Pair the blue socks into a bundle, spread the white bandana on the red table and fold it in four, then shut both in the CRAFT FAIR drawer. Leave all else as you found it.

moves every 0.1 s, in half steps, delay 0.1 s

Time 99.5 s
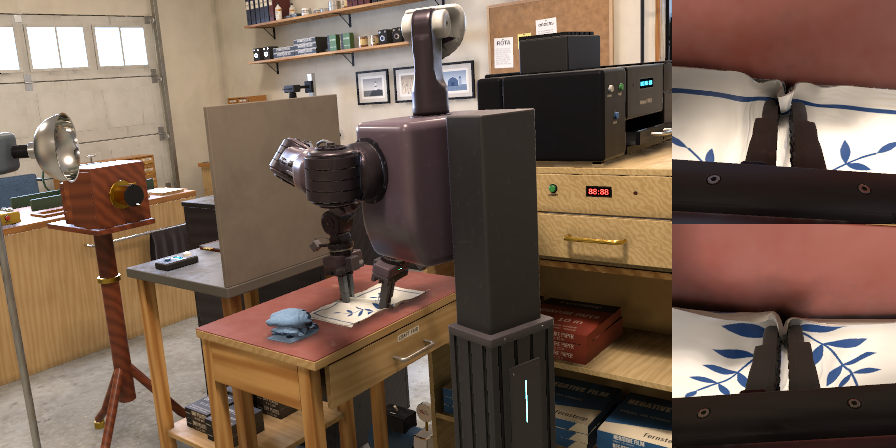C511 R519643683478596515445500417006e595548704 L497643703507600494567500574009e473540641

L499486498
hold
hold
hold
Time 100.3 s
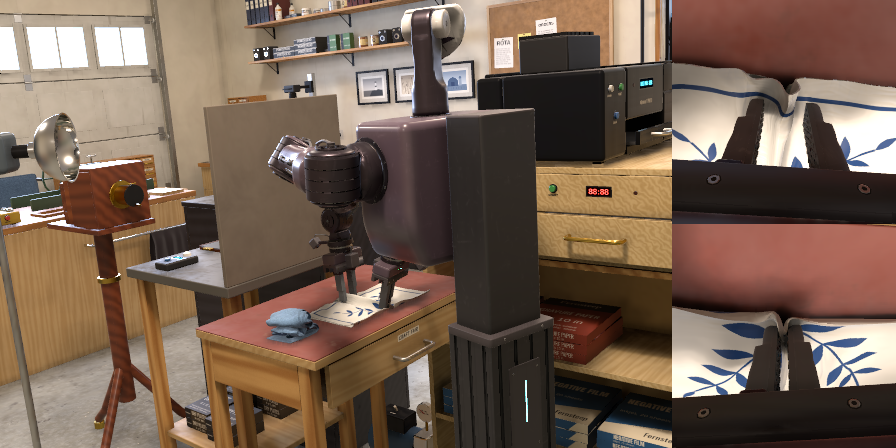C511 R519643683478596515445500417006e595548704 L497641703507600494567500574031e473539641

L505506502
L503510503
L503510501e511524502
L501508497e506520500
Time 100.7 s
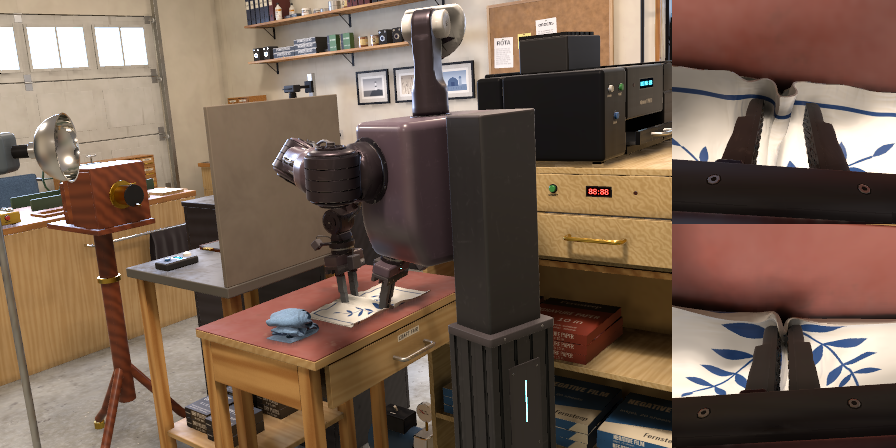C511 R519643683478596515445500417006e595548704 L498643704507600494567500574031e475540641

Le504512499
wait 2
L499504496500500500490
L499504496500500500490
L499504496500500500490
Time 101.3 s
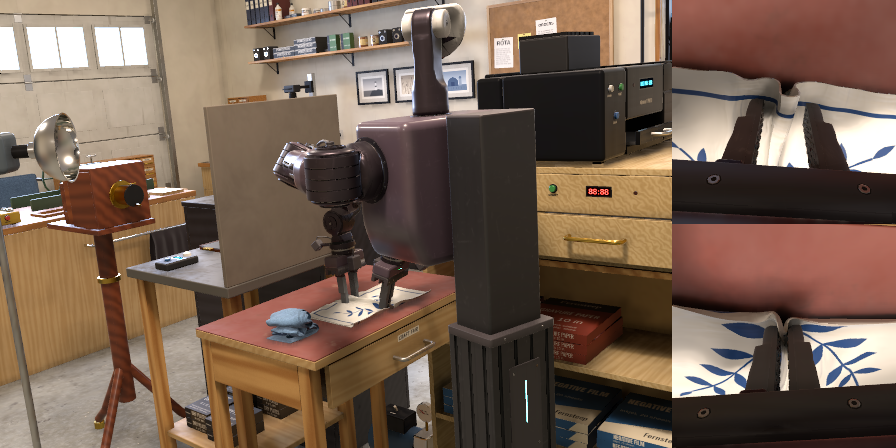C511 R519643683478596515445500417006e595548704 L498643704506600494567500574031e475542641

hold
L501504496500500500490
L501504496500500500490
L499504496500500500490
hold
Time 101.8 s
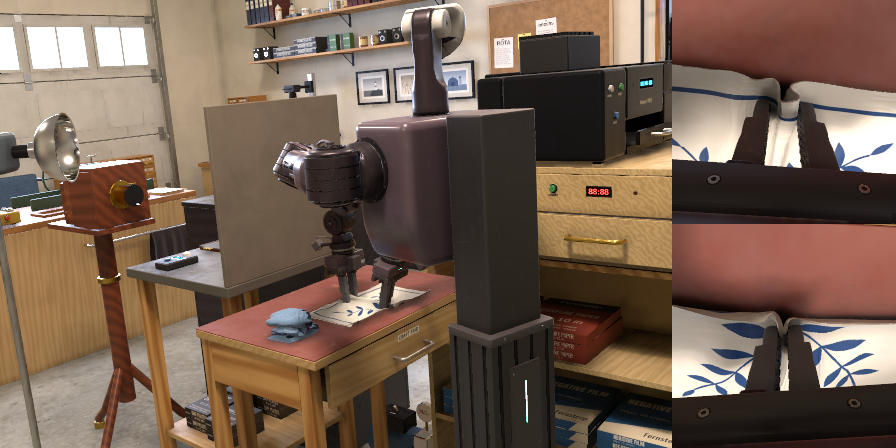C511 R519643683478596515445500417006e595548704 L498643704506600494567500574021e475542641

L501504496500500500491
L501506496500500500494
L499506498500500500494
L499506496500500500495
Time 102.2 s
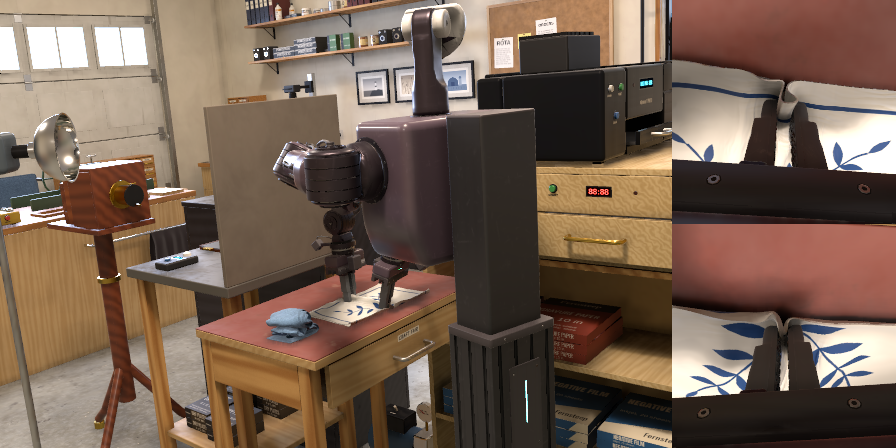C511 R519643683478596515445500417006e595548704 L498643704506600494567500574010e475542641

L499506496500500500495
L499506496500498500495
hold
hold
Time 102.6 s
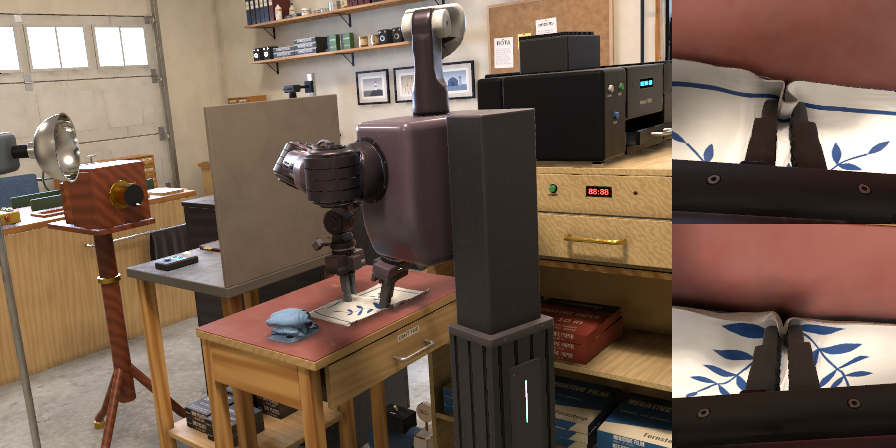C511 R519643683478596515445500417006e595548704 L498643704506600495566500575009e475542641

L499494496
L499486496500502500524
L499486496
hold
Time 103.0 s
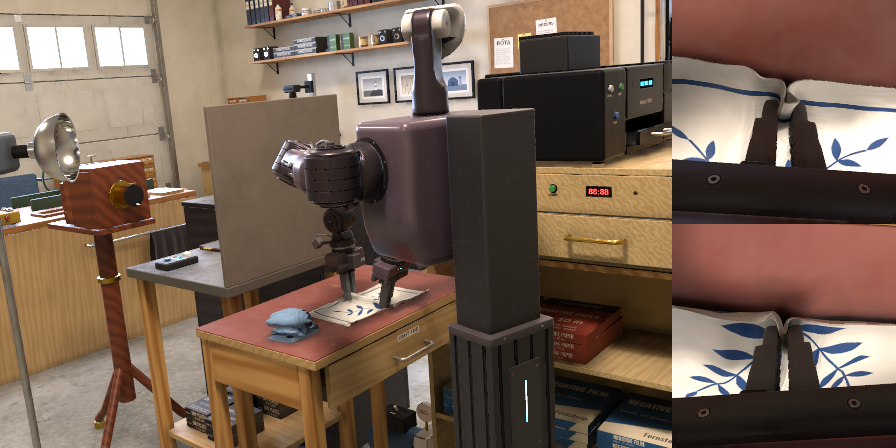C511 R519643683478596515445500417006e595548704 L498641704506600494567500574010e475541641

hold
hold
L499500498
hold
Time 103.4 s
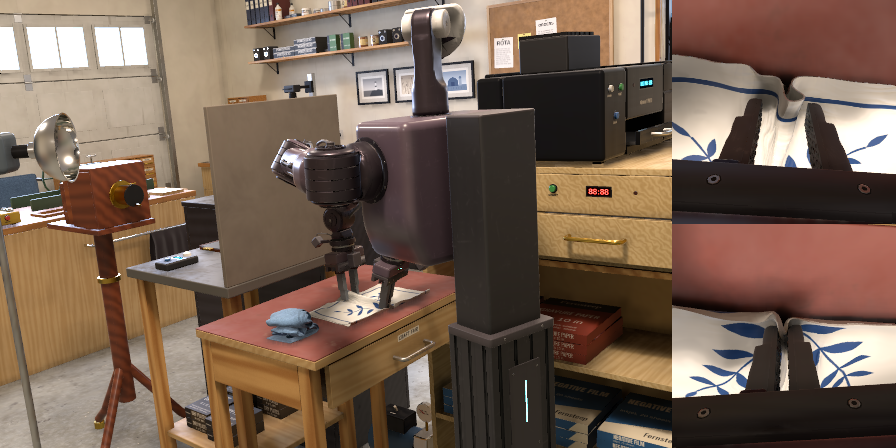C511 R519643683478596515445500417006e595548704 L498641704506600494567500574033e474541641

L502500499
L503502501
L505506502
L505510502
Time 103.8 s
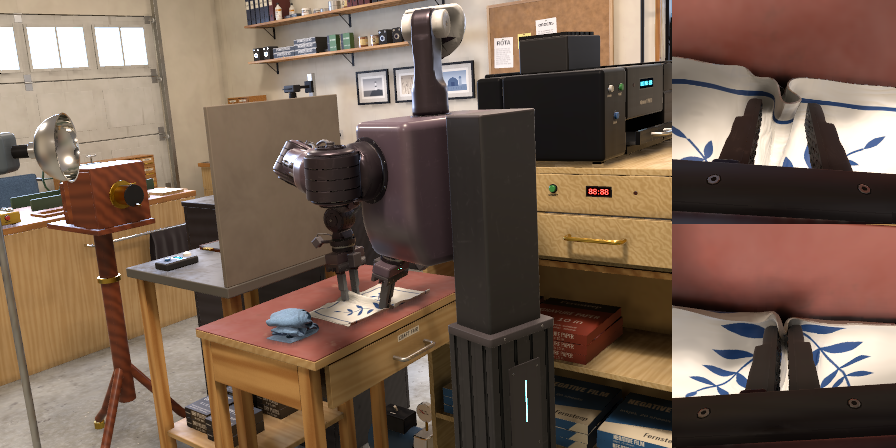C511 R519643683478596515445500417006e595548704 L498641705506600494567500574033e475541641

L503510501
L502508499
hold
hold
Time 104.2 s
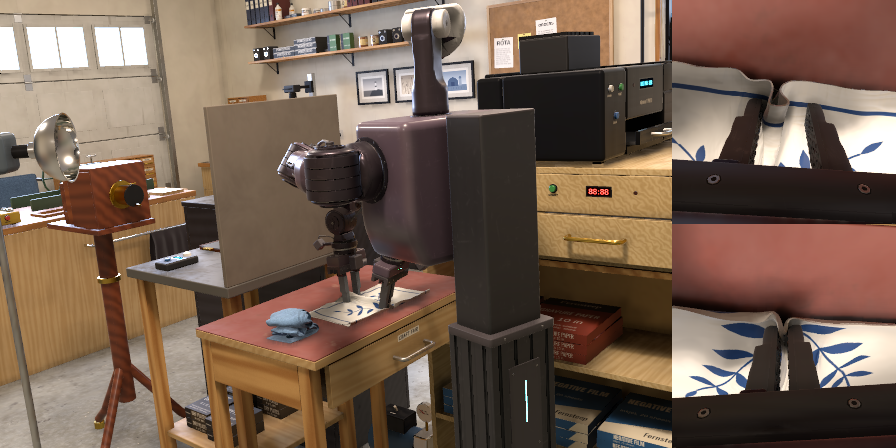C511 R519643683478596515445500417006e595548704 L499643705506600494567500574033e478543642

L501504496499500498490
L501504496499500498490
L501504496500500500490
hold
hold
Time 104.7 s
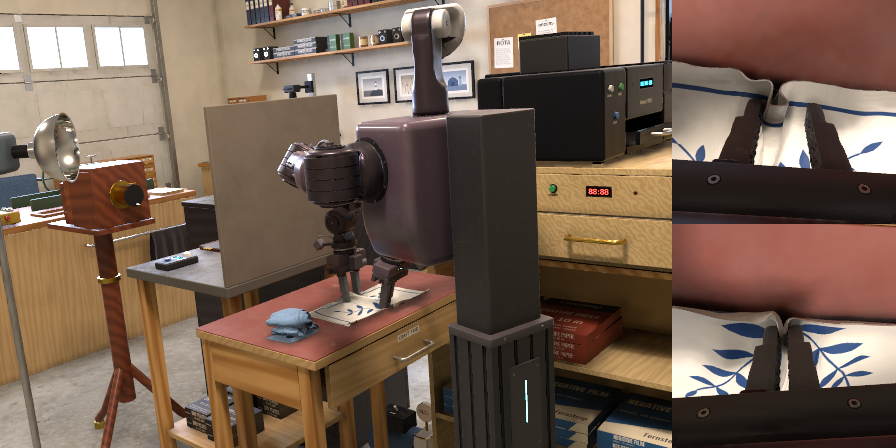C511 R519643683478596515445500417006e595548704 L499643705506600494567500574033e478543642

hold
hold
L501504496500500500490
L499504496500500500490
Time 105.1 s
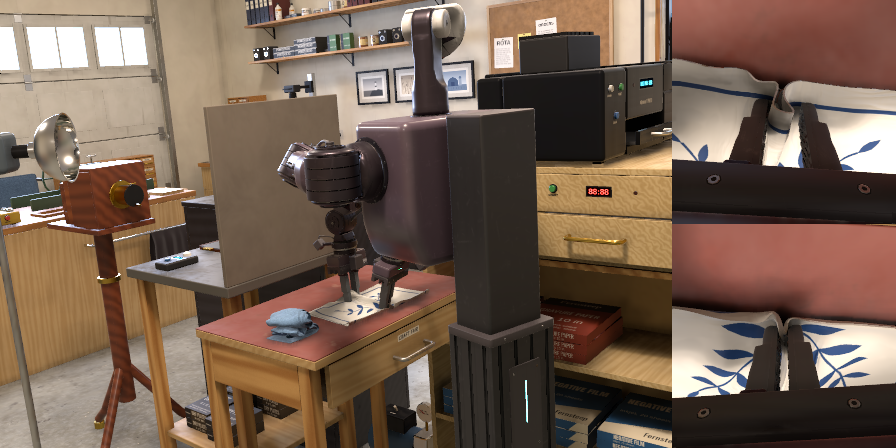C511 R519643683478596515445500417006e595548704 L499643706506600495567500574024e478543642

L499504496499500498490
hold
L500504494500500500493
L500504494500500500493
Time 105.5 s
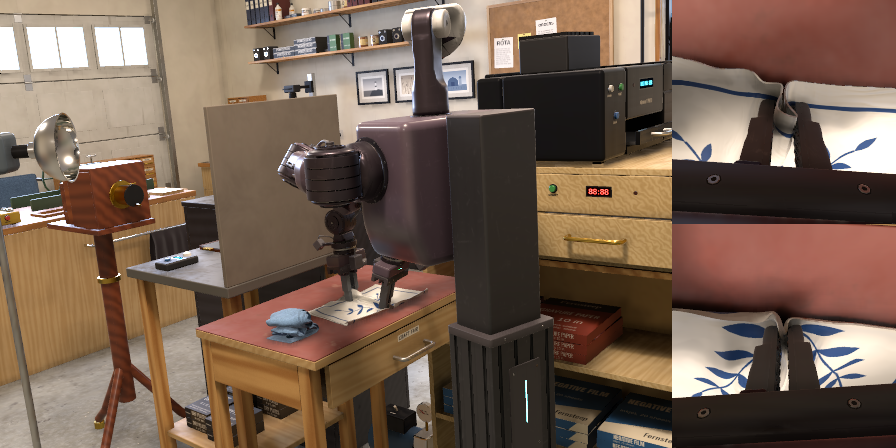C511 R519643683478596515445500417006e595548704 L499643706507600495567500574011e478543642

L500504494498500501495
L501504496498500501495
hold
hold
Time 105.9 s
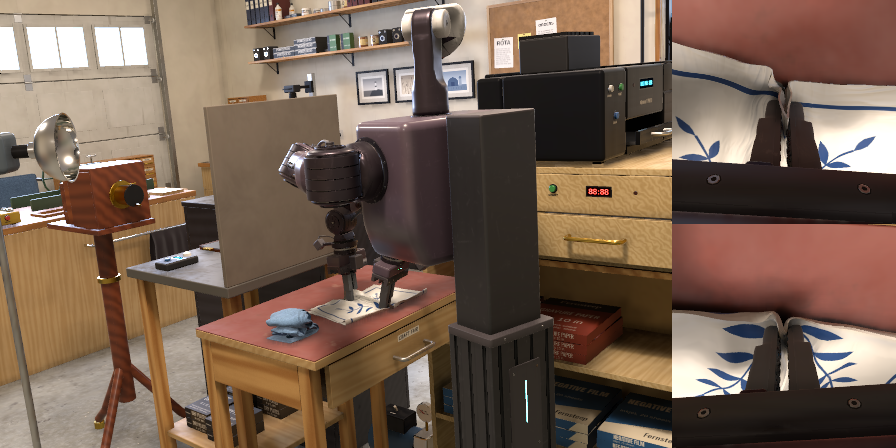C511 R519643683478596515445500417006e595548704 L499643706506600494567500574004e478543642

hold
R501490497 L498488494500500500490
R502468499 L498470494
R497436503500498500495 L497442497500498500500
R493410505500496500500 L493418498499494498500
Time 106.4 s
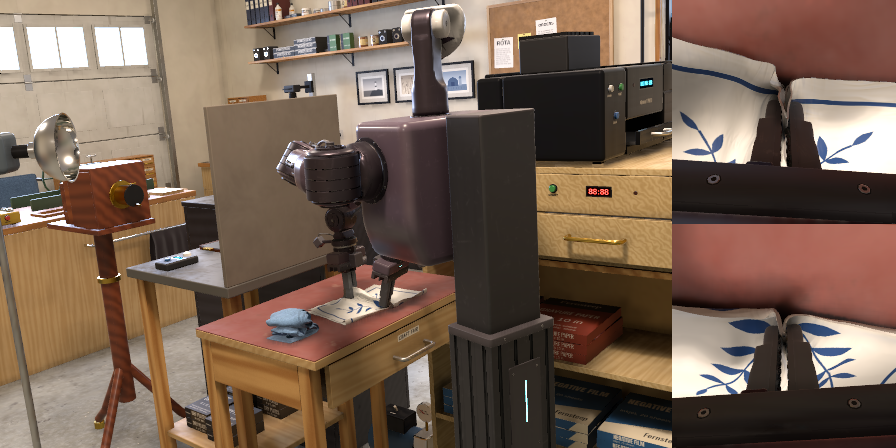C511 R519640683478597514445500417005e596546704 L499640706506600494567500574004e477541642

R490398512499490498500 L483406500499490498500
R485398522499484498500e509442497 L474408503499484498500
R481402535499474496500e511440494 L462412505499470496500e491458493
R478410546499462496500e507436491 L453418506496456495500e491454488
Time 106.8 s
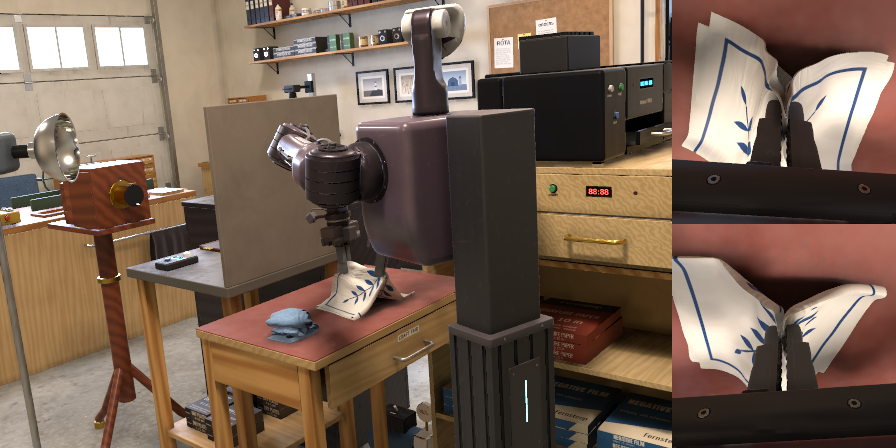C511 R517619687478597512451500413003e599535704 L496621707507600494561500579004e473531640

R472422559499450496500e501444491 L444428505496444495500e484460485
R469436567499442496500e484450491 L442438504498436494500e472472482
R461452574500438494500e459454493 L440454505499432492500e466484482
R453466581502436495500e437464495 L440468505499430492500e466492482
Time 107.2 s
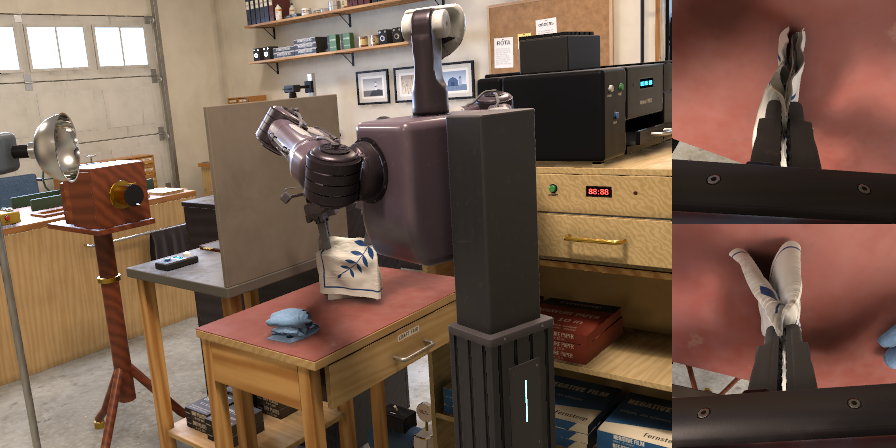C511 R511602699478597503485499401003e599523702 L484605709513599497524500597004e467521636

R444480582502436495500e415476494 L443482506499430492500e464502483
R442490580502436495500 L450490508502432493500e462512484
R442494576502440495500 L458496507502436493500e462518484
R442498570503446497500 L464498507502440495500
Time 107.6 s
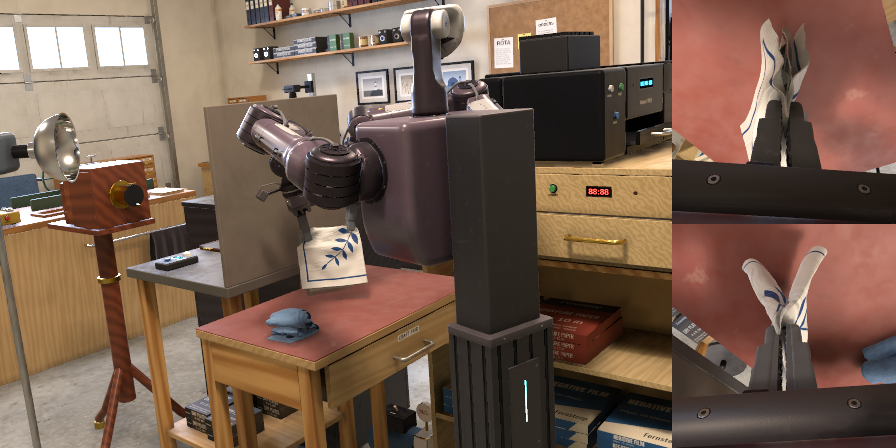C511 R499597718483598493533499406003e582516700 L472600711519598506472500596004e458520631

R447504559506450498500 L474502503504444494500
R452510551506452498500 L481508500504446494500
R475518526504462499500 L497516491503460497500
R504528494504476499500 L519528476502476499500
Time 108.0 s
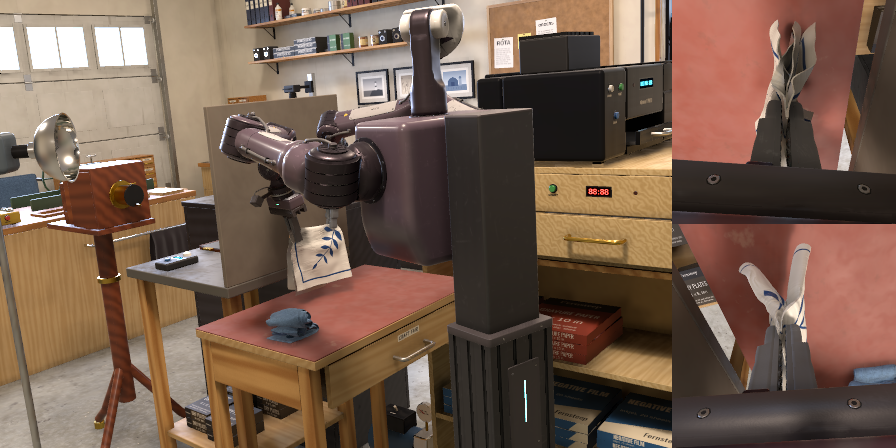C511 R487598732489599489567499425003e555518692 L465601712519597516434500575004e449524626

R542536468502490499500 L543532461502488499500
R566534447 L562530448
R578528434 L571526438
R580524427 L573522431e481512481
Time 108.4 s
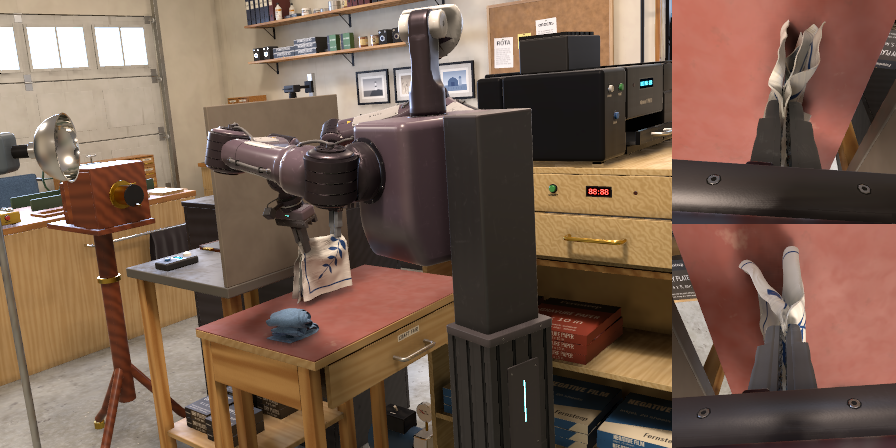C511 R493605727491599490574500433003e565518697 L473608705517596520425500567004e441529620

R577528425499498498500 L572526429e484512485
R575536426501498497500 L570532430501500497500e485522486
R576548428504500494500 L570542434504500494500e485532486
R573558431506500494500 L568552435506500494500e485550486
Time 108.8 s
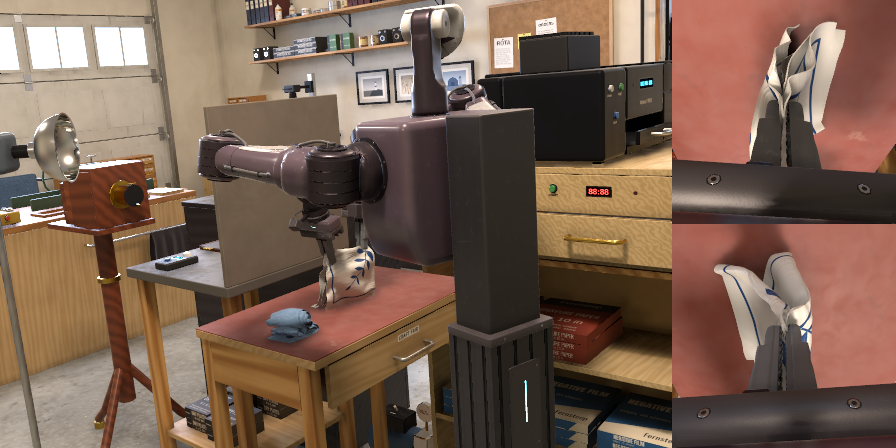C511 R510611711491599491575501433003e586520702 L489614690518596520425500567004e437533616

R565562438506500494500 L560556442506500494500
R554562449506500494500 L550556450506500494500
R543560459 L539554460
R533558469 L530552470501500497500
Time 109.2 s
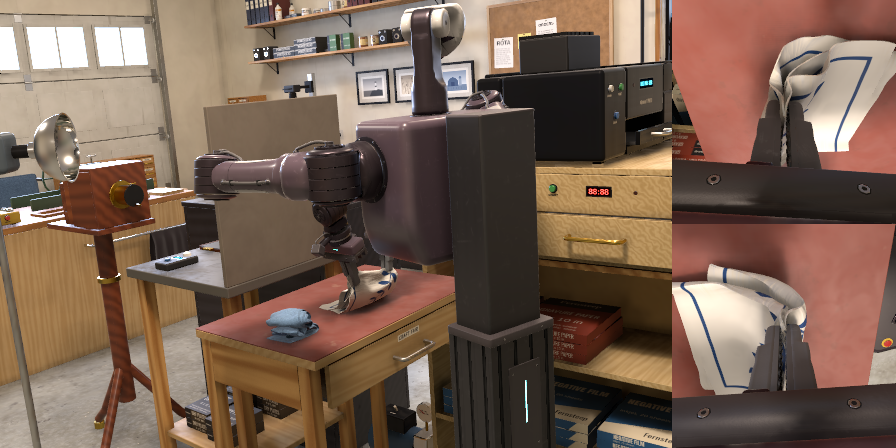C511 R525625698495600496574501433003e596525703 L503626678522594525425500567004e434543613

R527556475 L523548477
R524552479 L520546478
R519540482 L517538481
R512528487502500499517 L510524486500500500516
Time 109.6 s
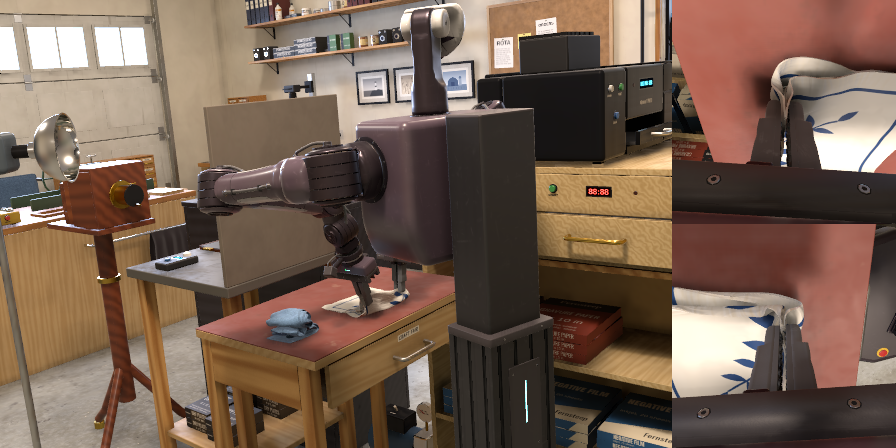C511 R531637693496600496574500433003e598532704 L509637673523594525425500567004e435550614

R508516493 L504512492
hold
hold
hold
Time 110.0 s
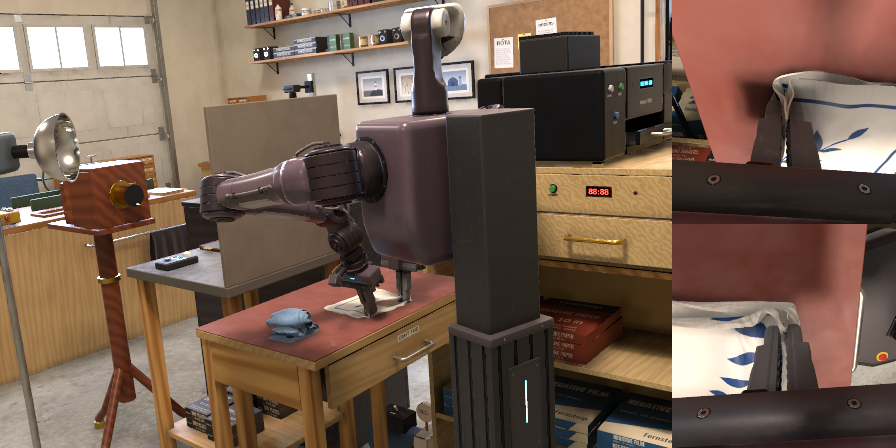C511 R533641691496600496574500433010e598534704 L511641671523594525425500567004e436553614

hold
hold
R502496495 L504498494
R505496492 L509496488
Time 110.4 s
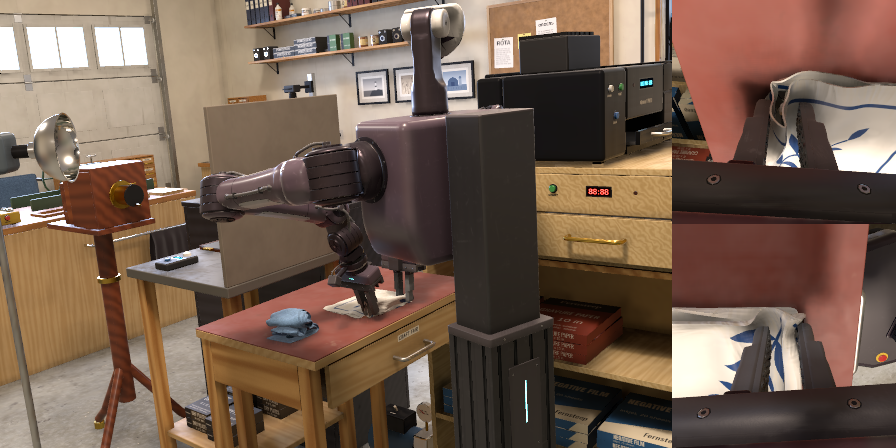C511 R533641691496600496574500433020e598534704 L510641671523594525425501567020e436553614

R510494488 L519494481
R517492483e508492497 L528492473e509494512
R519480481 L532480470e506492511
R517464483 L524464472501502502500e503488508
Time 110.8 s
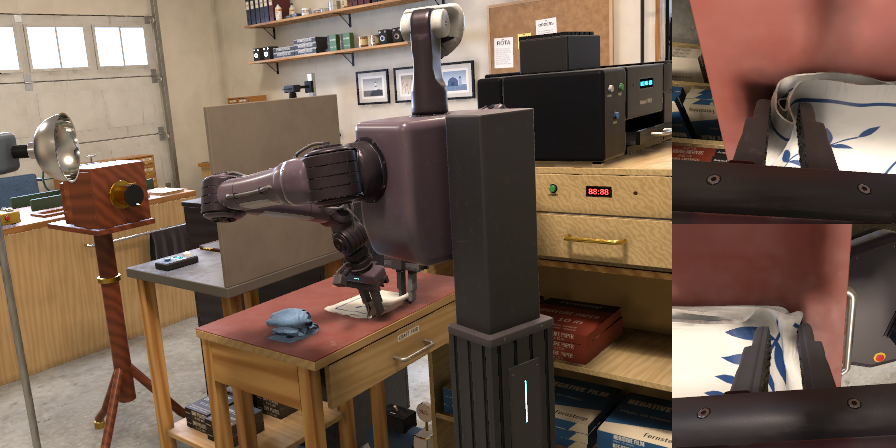C511 R535641689496600496574500433020e600533704 L514640668523594525425501567020e437553615

R508450493 L498450477499506503500e492472496
R496442506501500497500 L465440481496512506500e481452483
R483442519502500495500 L430436483491520510500
R474448528 L403442484488528513500
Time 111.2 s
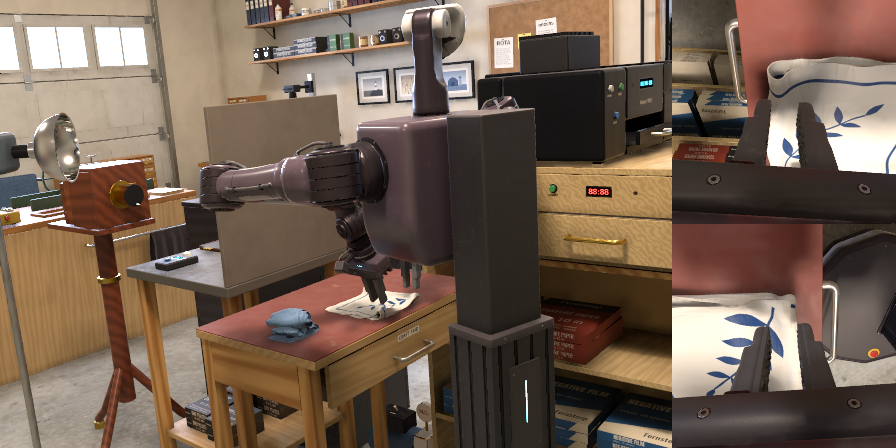C511 R537631688496600497574501433020e604528702 L514630663522595523429499570020e435546614

R472452534503500497500 L394446483488530513500
R474454533503500497500 L396448482488530515500e475444454
R478462527503500497500 L414456484491524512500e486436462
R485474518 L441468489495516508500e496450476
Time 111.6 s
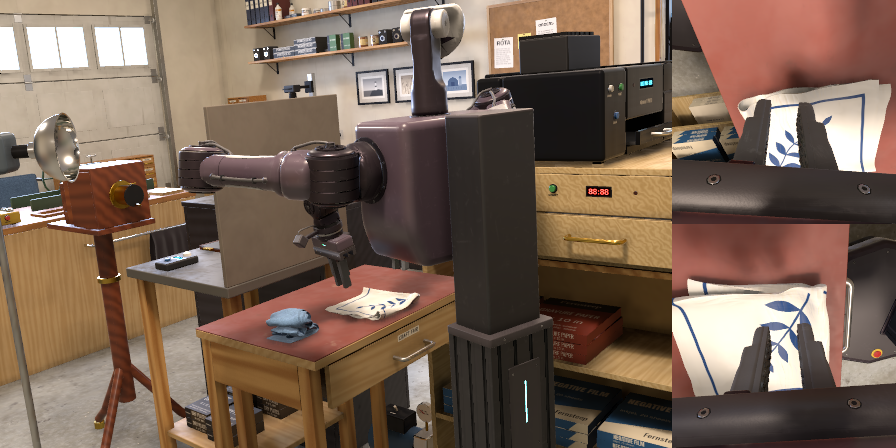C511 R531620695499600499574500433020e600522702 L492618659516598510446500584020e428534603

R493486509 L470482494498510505500
L490494497499504503500
hold
hold
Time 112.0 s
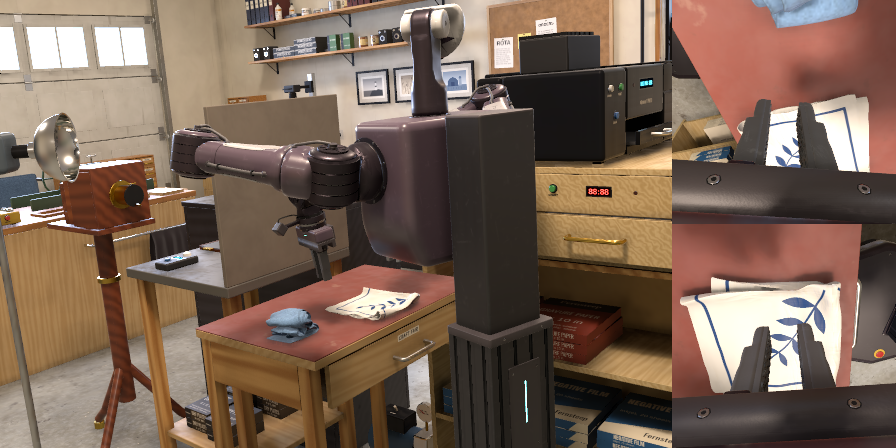C511 R529616698500600499574500433020e598520701 L484613658513599507453500588020e428527599

hold
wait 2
L502500499
hold
hold
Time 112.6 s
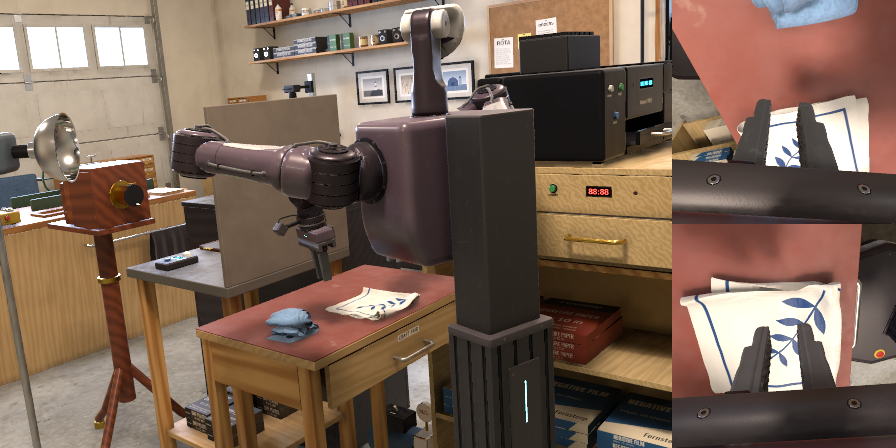C511 R529616698500600499574500433020e598520701 L484614658513599507453500588020e428527600

hold
B497499500
B487496499
L501498497 B474493499
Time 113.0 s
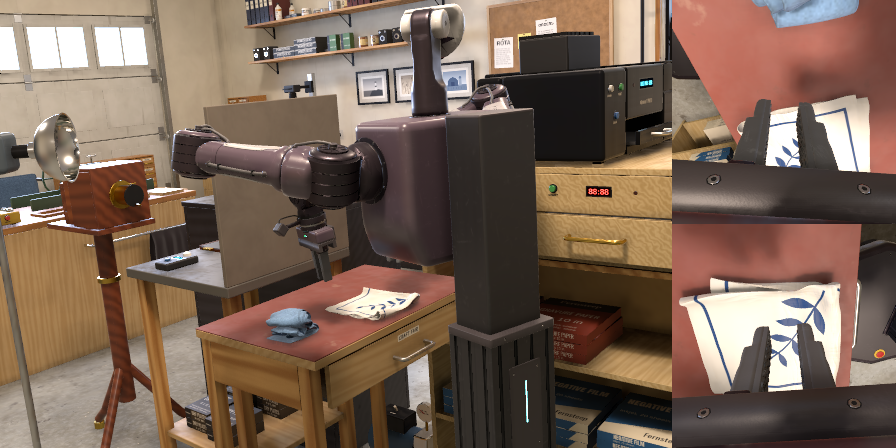C511 R529617698500600499574499433020e598520701 L484614658513599506453500588020e428527600

B463489499
B453486499
B446484499
B442484499
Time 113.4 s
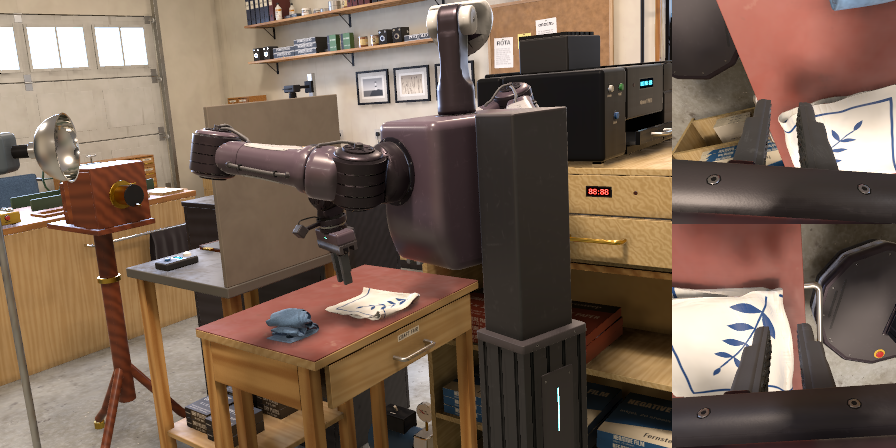C511 R544616685500600500574500433020e611520691 L499614646513599507453500588020e440527590

B441483498
B442483498
B446484499
B453487499
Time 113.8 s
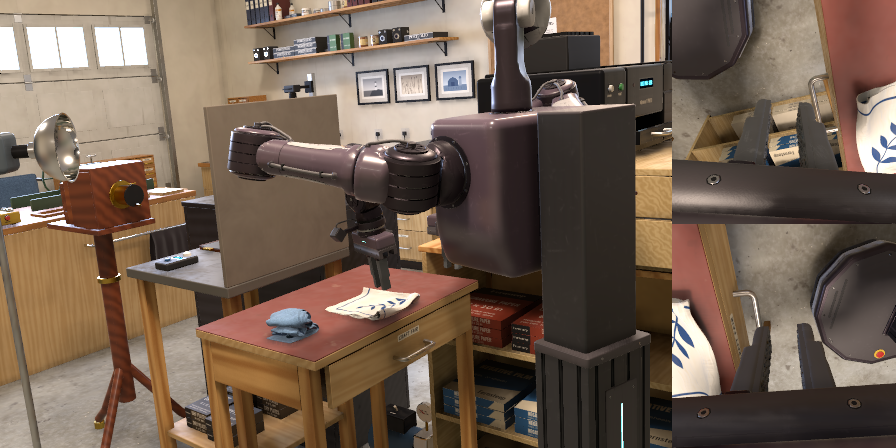C511 R565616667500600500574500433020e632520673 L519614628513599507454500589020e460527572

B462489499
B473492499
B486496500
hold
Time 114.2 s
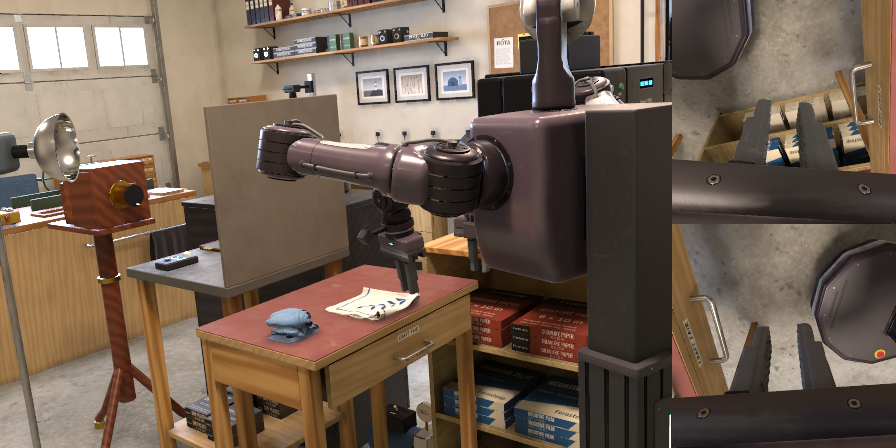C511 R578616657500600500574500432020e645521660 L532613617512599507454500589020e474527561

hold
hold
hold
hold
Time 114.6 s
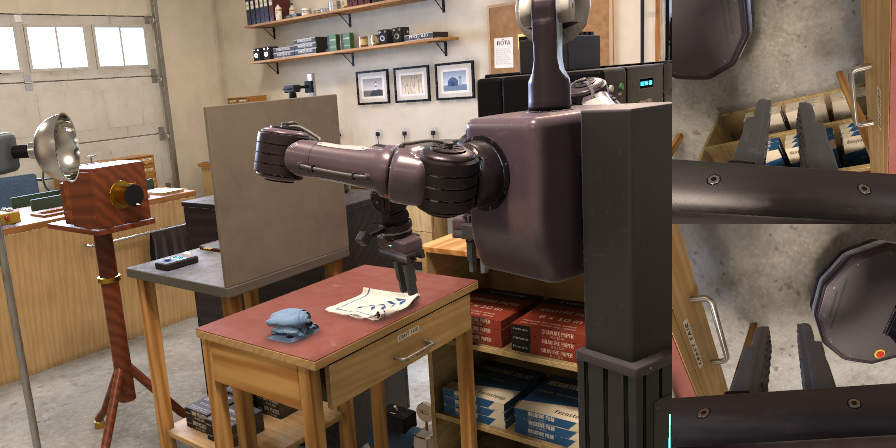C511 R576617658500600499574499433020e646521660 L530614618513599506454501589020e475528560

hold
hold
hold
hold
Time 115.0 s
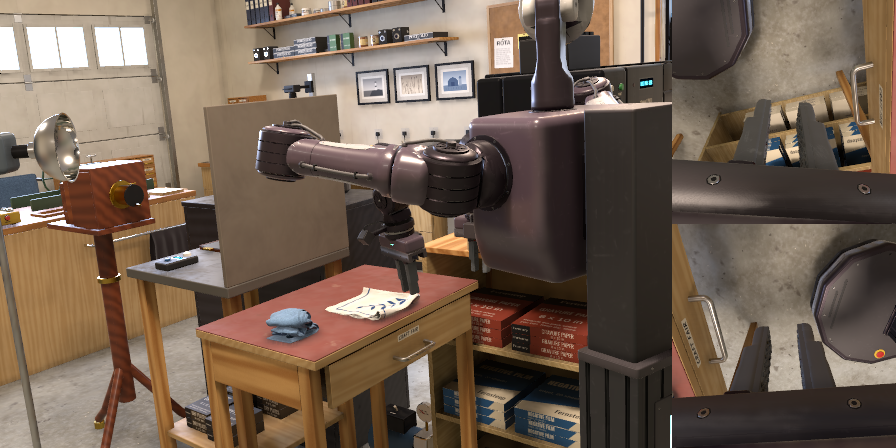C511 R577616657500600500574500432020e646520660 L531614618513599506454500589020e475527560

hold
R490506495504500505514 L484498504499510503540
R474516492510500511500 L462500514498522505540
R451530488519500519500 L434504528497538510540e512468510
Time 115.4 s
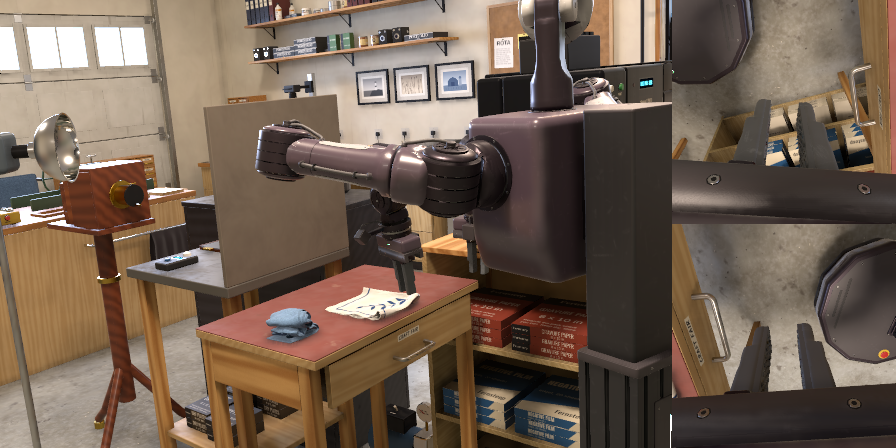C511 R575618657497600502574503432020e646521660 L529614619512599505459500591020e475527560

R431542486526498525500 L410504541498554513540e522458520
R422550483528498530500 L394502549499562515540e520468520
R419552482529500532500 L390504548500566517540e519482523
R422554483529500532500 L387506547502566516540e519486523
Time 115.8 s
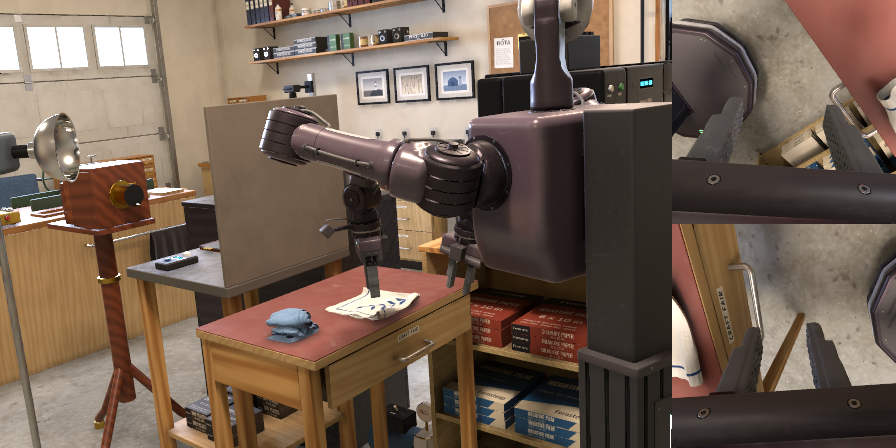C511 R560627654478596520571530436034e639526662 L508615628503600500498500600070e478520563

R428560488525498529500 L387508547504564518533e514498521
R444570497518498519500 L387512547506560517500
R460578506510500511500e455554499 L390516544507556514500
R469584515506500506500e460552495 L397518539507548512500e497528510
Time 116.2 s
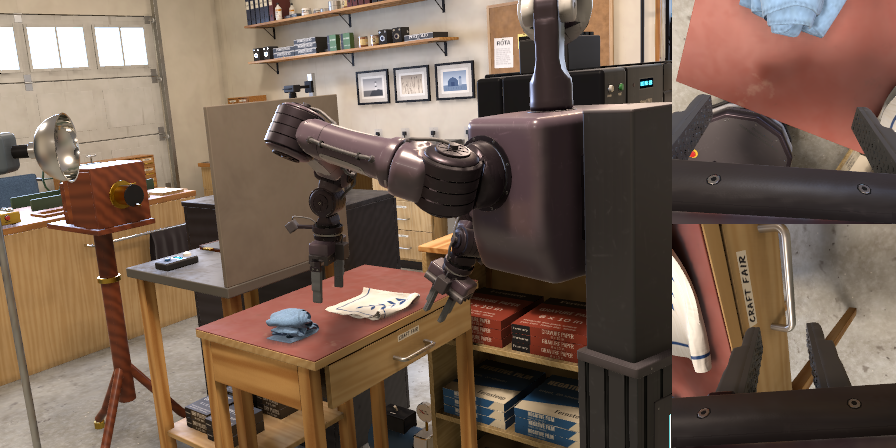C511 R546642652462586534564551443034e627538662 L483618638492600504544500590110e481519567

R475582520e475562494 L410520534507540512500e493542509
R478574523e487564492 L437522525505526507500
R478562523e481550490 L463516520503514503500
R478554521e474540488 L480512516503506503500
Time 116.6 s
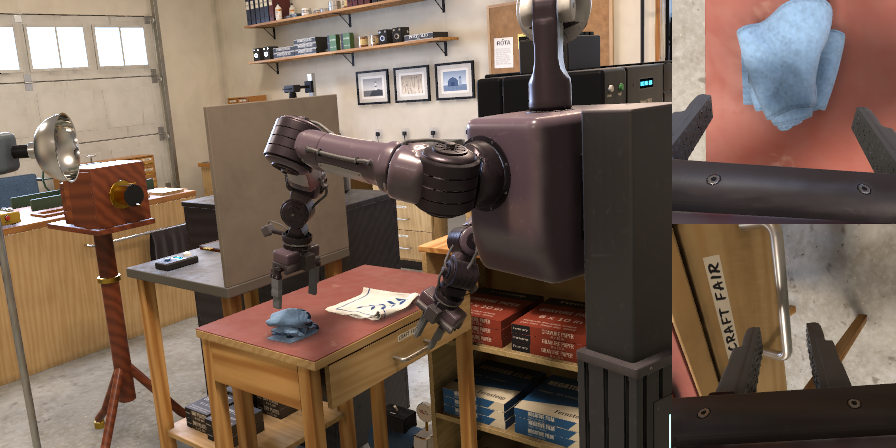C511 R540659657461585535563553444034e621550661 L465622645488599510565500576110e480525568

R480546520 L489510510
R486532515 L494508506e502526510
R491520510e495524493 L497506503
R497510503
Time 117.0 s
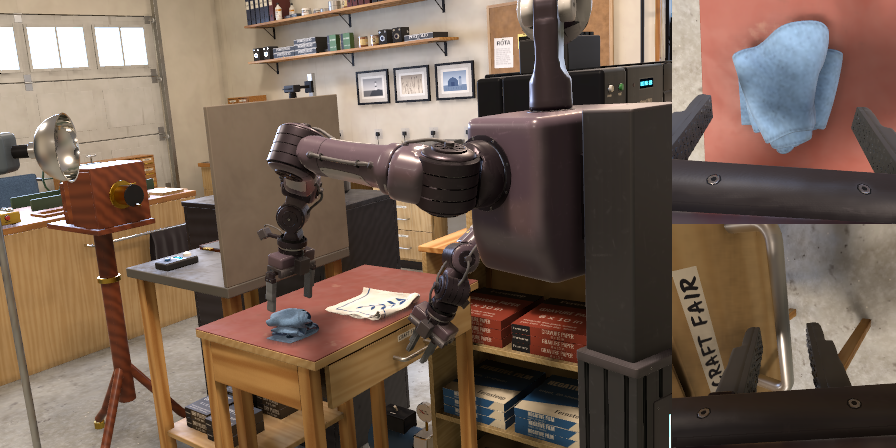C511 R535668661461585536563553444034e617557658 L462624648487598512567500575110e480528570

L502498499
hold
hold
hold
hold
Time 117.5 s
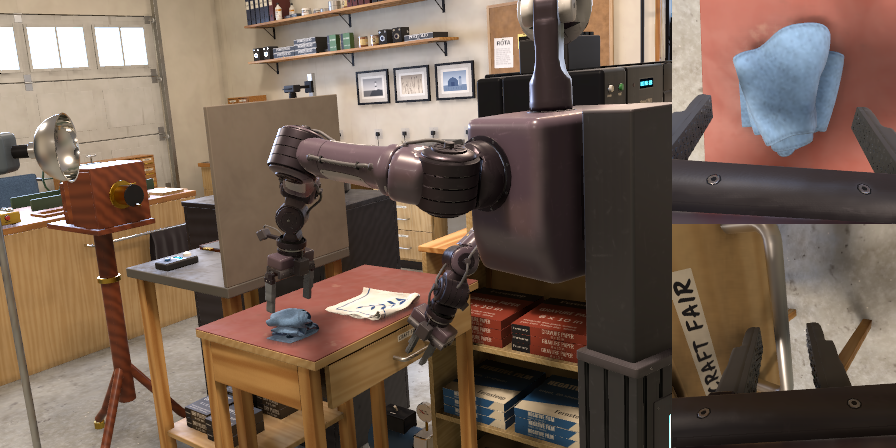C511 R535669661460585535563553444034e617559658 L462625648487598512566500575110e480529570

hold
R503498501
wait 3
L501504497
L501514497
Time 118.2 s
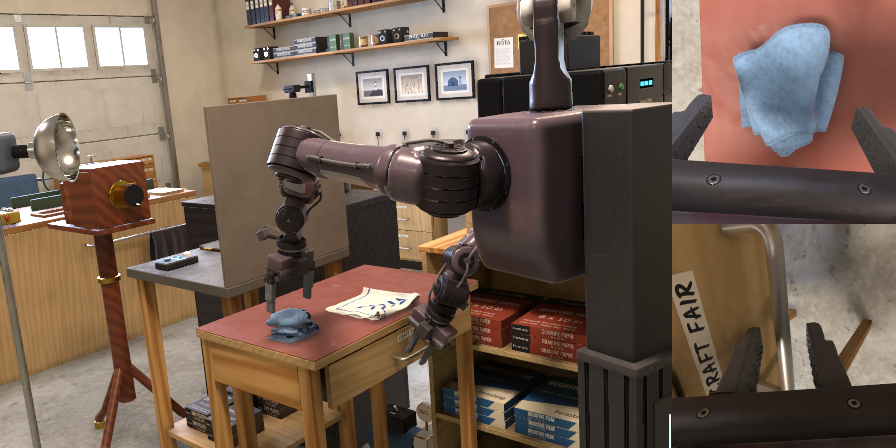C511 R535669661460585535563553444034e617559658 L462625648487598512566500575110e480529570

L503526497
L504536499
L502544499
L501546497
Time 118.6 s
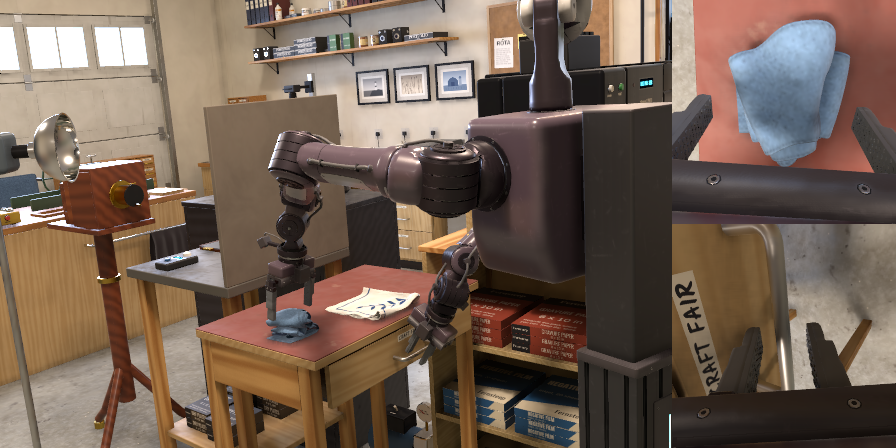C511 R535669661460585535563553444034e617559658 L462630648487598512566500575110e480533571

L503544497
L504540499
L501528497
L501516497
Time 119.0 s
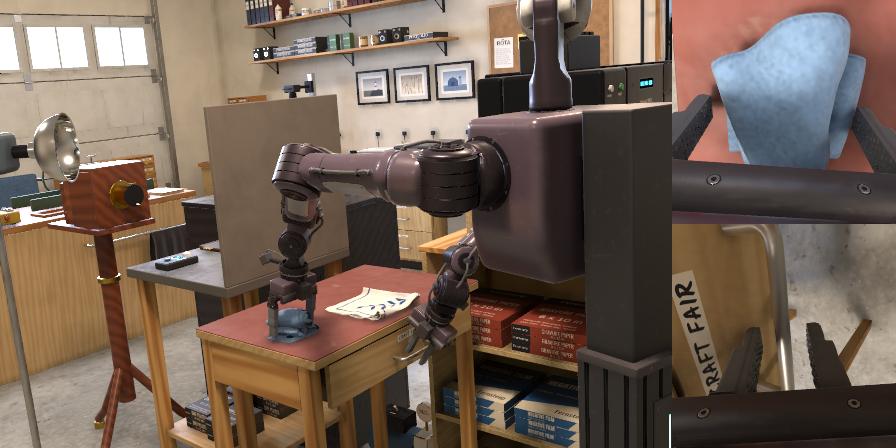C511 R535669661460585535563553444034e617559658 L462641648487598511566500575110e481538573

L501508497
hold
hold
R502498499500500500466 L501500497500500500460
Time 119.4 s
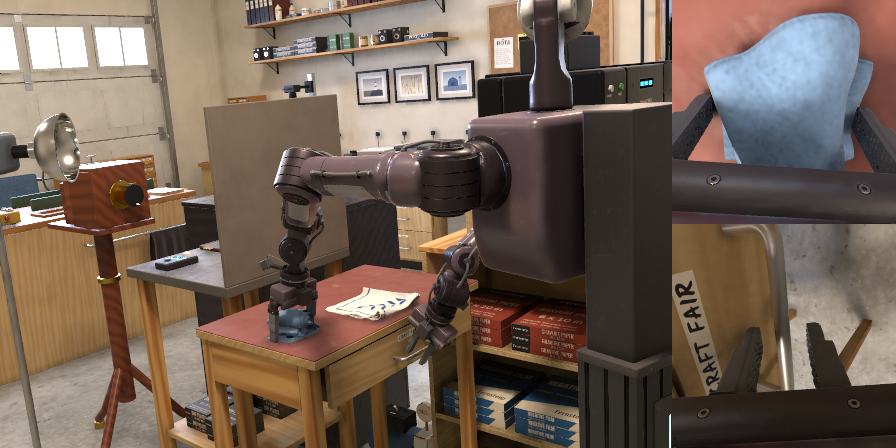C511 R535669661460585535563553444034e617559658 L462643648487598512566500575110e482540574

L501500497500500500460
L501500497498500501460
hold
hold
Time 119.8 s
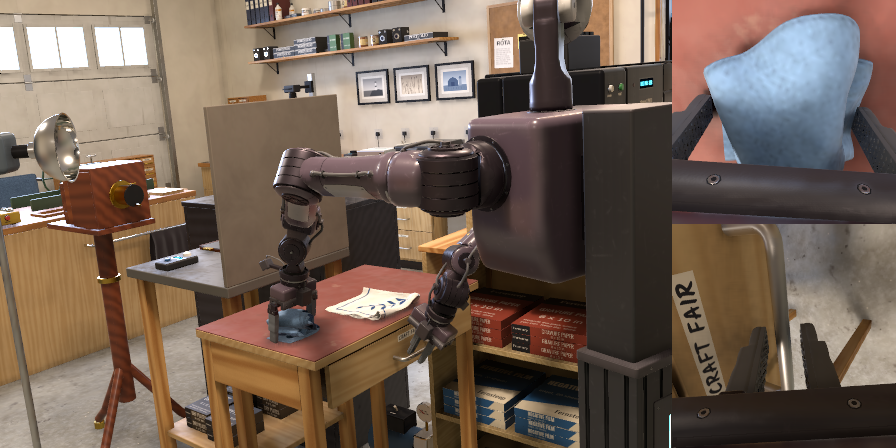C511 R535669661460585535563553444017e617559658 L462643648487598512567499575110e482540574

R501500497 L502500495500500500490
L502500495500500500490
L501498497500500500490
L502498499499500503490
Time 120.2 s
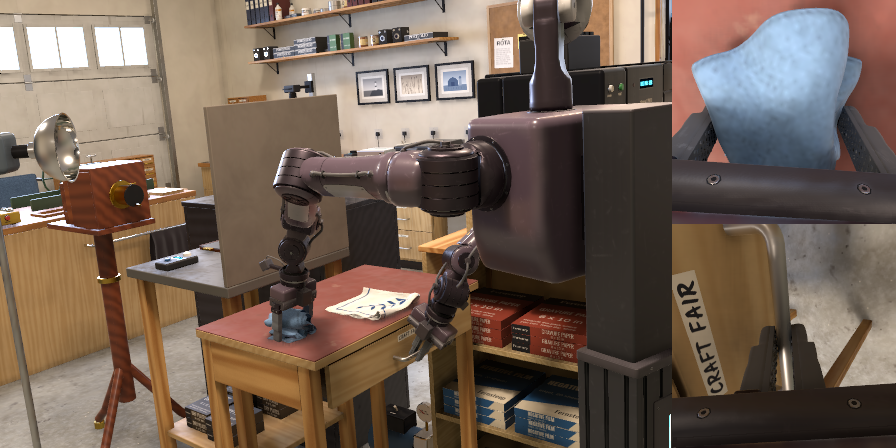C511 R535669661460585535563553444011e617559658 L462643648488599512567499575088e481540573

L501498497499500503490
L501498497500500500490
L501498497500500500490
L501498497500500500490
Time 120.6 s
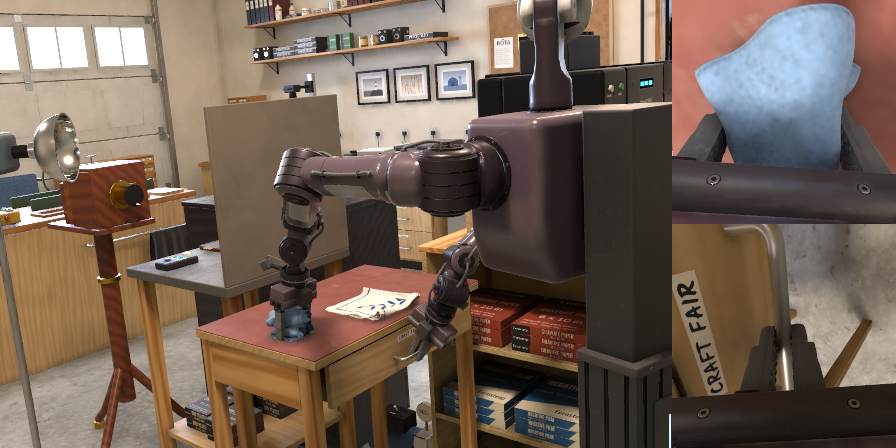C511 R535669661460585535563553444011e617559658 L462643648487598512567500575069e482540574

L501498497500500500490
L502498499500500500490
L502498499500500500490
L503498497500500500490
